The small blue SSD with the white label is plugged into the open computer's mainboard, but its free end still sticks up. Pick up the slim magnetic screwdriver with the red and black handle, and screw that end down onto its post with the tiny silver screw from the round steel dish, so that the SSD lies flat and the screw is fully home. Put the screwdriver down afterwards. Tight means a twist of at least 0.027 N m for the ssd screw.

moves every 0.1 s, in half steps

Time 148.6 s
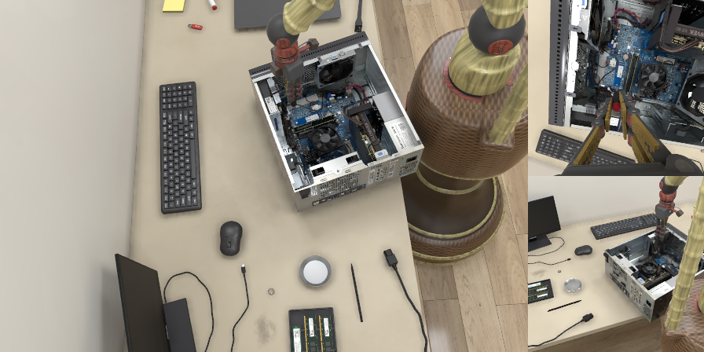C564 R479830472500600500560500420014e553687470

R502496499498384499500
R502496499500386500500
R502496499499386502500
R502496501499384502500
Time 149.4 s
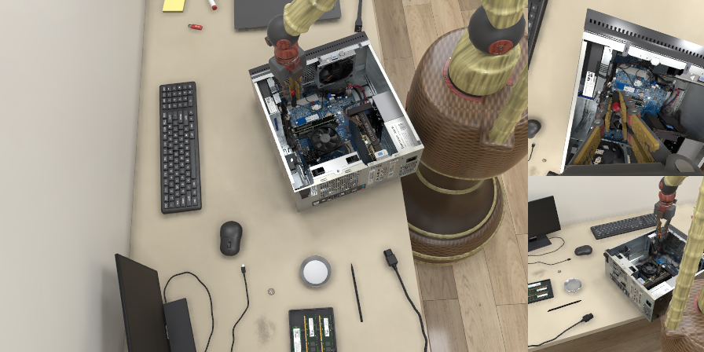C564 R479830471500600500575500566014e553687470

R504496501500390500500
R504496501500414500500
R504496501500446500500
R504496501500474500500
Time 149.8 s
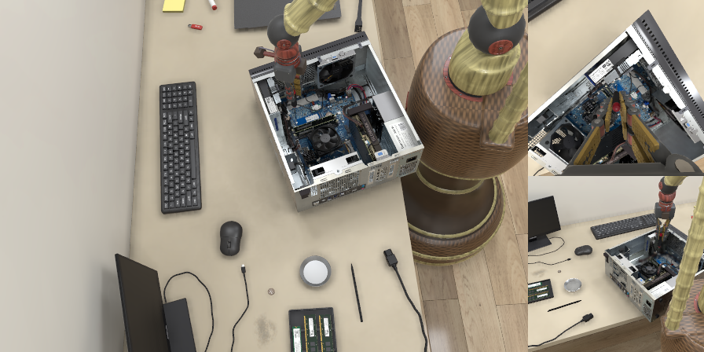C564 R479830471500600501531499595014e553687469

hold
hold
hold
R499498502
R500500500
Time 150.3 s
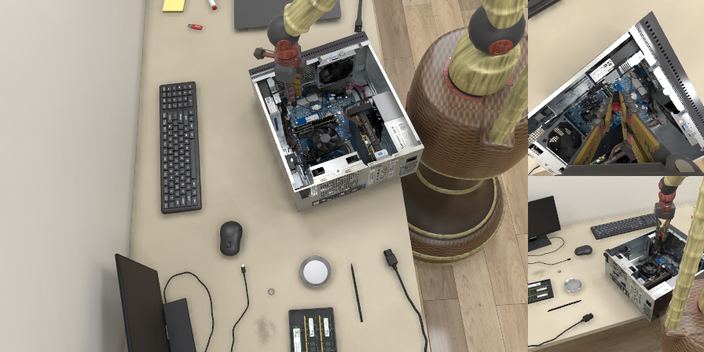C564 R479830471500600501530499596014e553687469

R502500501
R502500501
R504500501498498501500
hold
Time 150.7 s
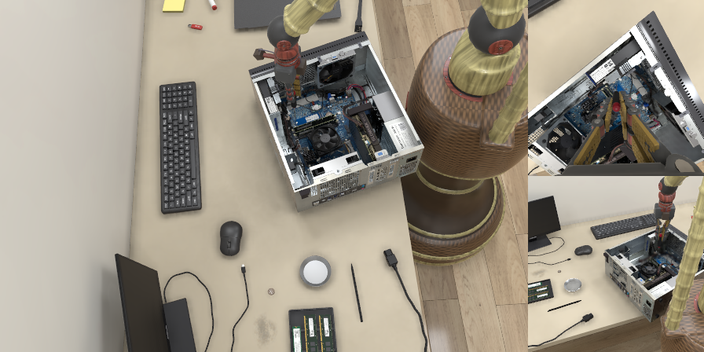C564 R479831471500600500529500596014e553687469

hold
R502500501
hold
hold
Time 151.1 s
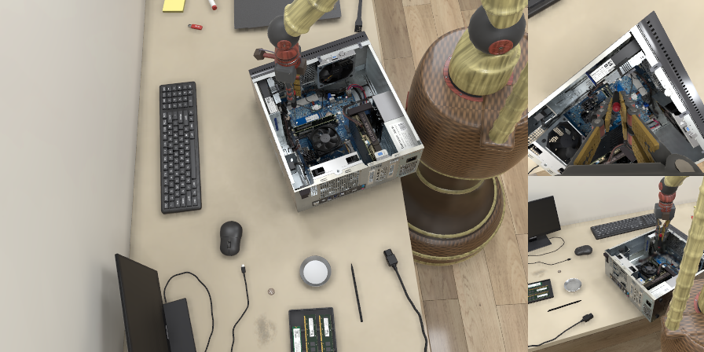C564 R479831471500600500529500596014e553687469

hold
hold
R502500501500526500500
R501500502500554500500
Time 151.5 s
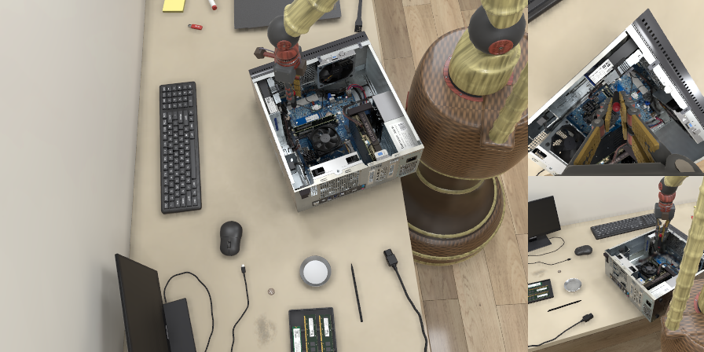C564 R479831471500600500540500592014e553687469

R501500502500578500500
R503500503500592500500
R503500503500598500500
R503500503500600500500
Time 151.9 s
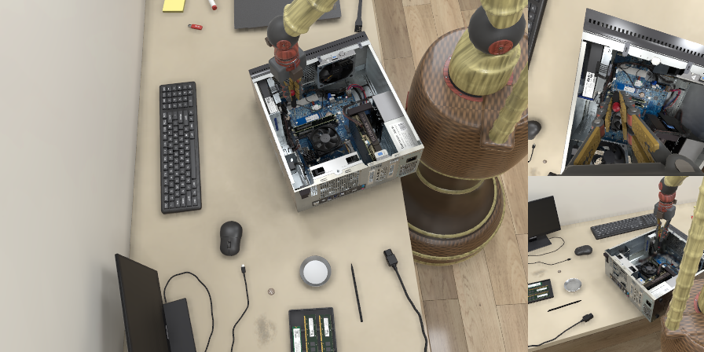C564 R479831471500600500587500550014e553687470

R503500503500600500500
R503500503500600500500
R503500503500600500500
R501500502500600500500
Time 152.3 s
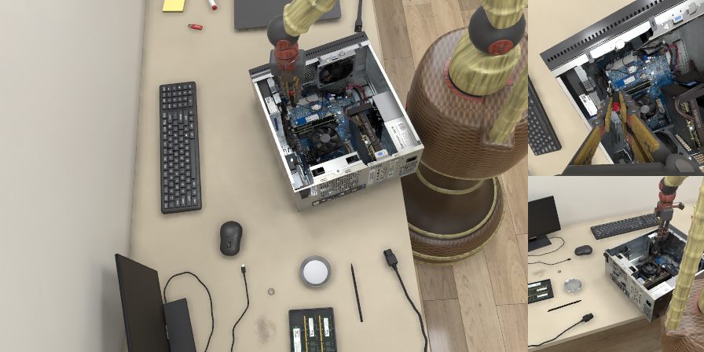C564 R479831472500600500598500482014e553687470

R503498503500600500500
R503498503500600500500
R503500503500600500500
R503500503500600500500
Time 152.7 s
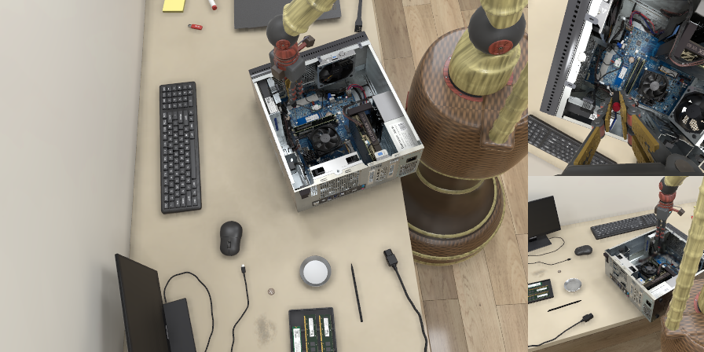C564 R479831472501600500562500422014e552687470

R503498503500600500500
R503498503499598502500
R503498503499598502500
R506498502500598500500
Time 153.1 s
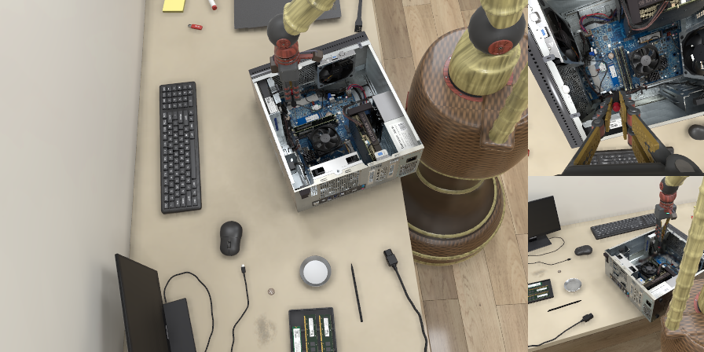C564 R479831472500600500496500400014e552687470

R504498501500600500500
R504498501500600500500
R504498501500598500500
R504498501500598500500
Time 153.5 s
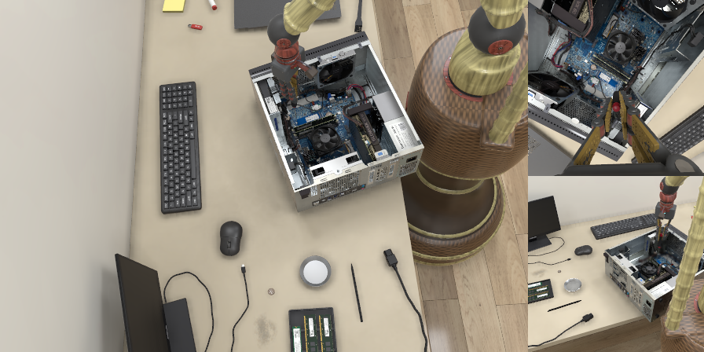C564 R479831472500600500432500426014e553687470

R504498501502598501500
R504498501502598501500
R504498501500598500500
R504498501500600500500
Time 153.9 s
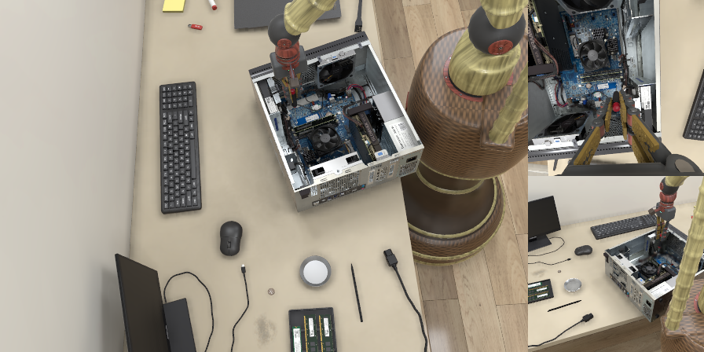C564 R480831472500600500401500488014e553687470

R502498499500600500500
R502498499502598501500
R502498499502598501500
R502498501500598500500
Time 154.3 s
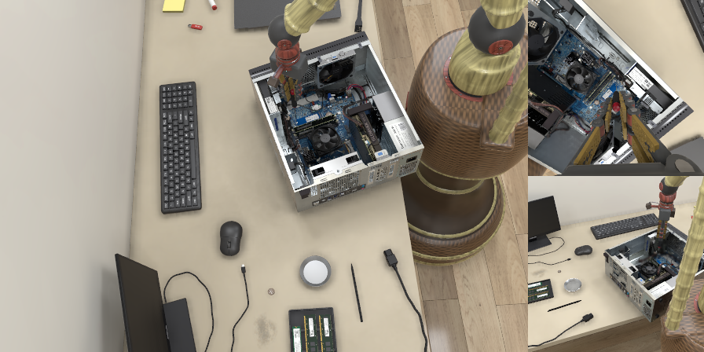C564 R480831471500600500417500556014e553686470

R502498501500600500500
R502498501500598500500
R502498501502584501500
R502498501502566501500
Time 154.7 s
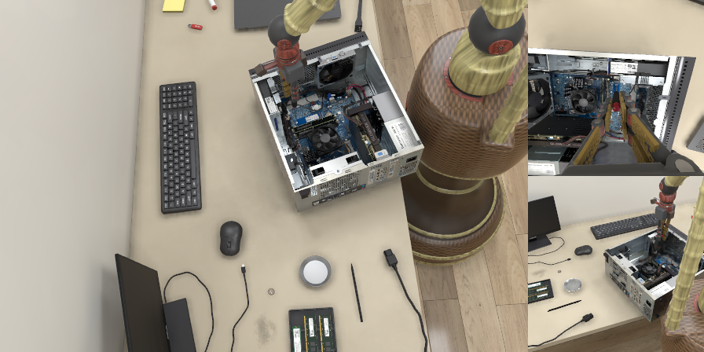C564 R480831471500600500467500594014e553686470

R502498501500540500500
hold
hold
hold
R502496501
